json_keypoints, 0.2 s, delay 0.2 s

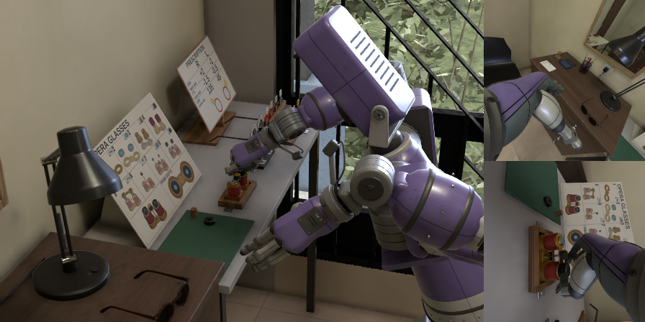R 473 -424 60, 33 -46 -82, 82 57 1, 13, tips 16 27 106, 17 66 108, 6 45 62, -11 43 56. L 295 364 383, 48 -57 -67, -62 -76 20, 96, tips 15 12 123, 21 -106 124, 4 -106 125, -13 -107 122. Base. Camera 162 1536 1169, 14 -87 -48, -99 -14 -2
{"right": {"points": [433.5, -368.0, 158.9, 459.8, -433.2, 60.2, 486.9, -414.2, 60.5], "thumb": [16.1, 27.4, 106.0], "index": [17.4, 65.5, 108.1], "middle": [6.4, 45.4, 62.4], "ring": [-10.7, 43.2, 55.9]}, "left": {"points": [237.7, 432.2, 462.6, 259.0, 319.7, 394.3, 331.1, 407.6, 370.8], "thumb": [15.0, 12.0, 123.1], "index": [21.1, -105.6, 124.2], "middle": [4.0, -106.2, 125.3], "ring": [-12.6, -106.9, 121.5]}, "base": [0.0, 0.0, 0.000]}

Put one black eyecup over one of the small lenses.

{"right": {"points": [434.0, -367.8, 146.8, 464.9, -429.0, 47.8, 481.3, -417.6, 47.9], "thumb": [18.2, 43.4, 98.5], "index": [21.5, 46.6, 97.3], "middle": [6.5, 45.0, 62.7], "ring": [-10.7, 43.2, 56.0]}, "left": {"points": [238.9, 431.6, 462.5, 260.3, 319.2, 394.1, 332.3, 407.0, 370.5]}}
